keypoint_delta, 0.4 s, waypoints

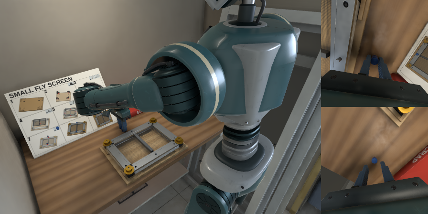R 41 588 954, 1 100 0, -100 1 3, 35. L -215 638 810, 0 100 -1, -69 0 72, 22. Base. Camera 1479, -2 54 84, 100 4 0

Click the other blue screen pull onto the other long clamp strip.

R500500499 L499494499511500493493500511 B499500500
